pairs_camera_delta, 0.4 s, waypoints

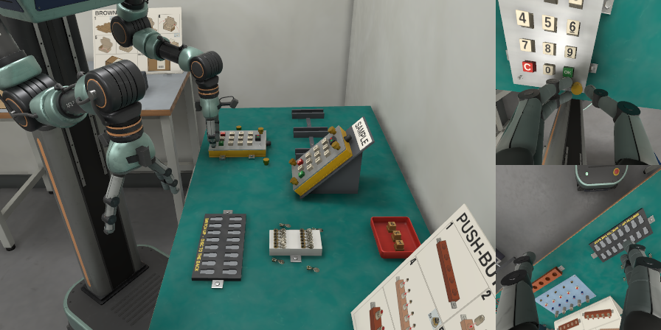R -199 73 790, 4 84 54, 61 -45 66, 126, tips 0 -75 146, 12 74 147, -12 74 147. L -106 -77 1293, 4 85 53, 5 53 -85, 18, tips 0 18 145, 12 -17 147, -12 -17 146. Base. Camera 679, -4 -84 -54

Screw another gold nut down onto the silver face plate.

R: position x=+0 y=+0 z=+0 rotation rx=-0.1 ry=+0.0 rz=+0.0 | L: position x=+1 y=+1 z=+1 rotation rx=-1.3 ry=-27.2 rz=-17.2 grip=+1 thumb thumb_x=+0 thumb_y=+0 thumb_z=+0 index index_x=+0 index_y=+0 index_z=+0 middle middle_x=+0 middle_y=+0 middle_z=+0 | base forward=+0 left=+0 turn_left=+0.0
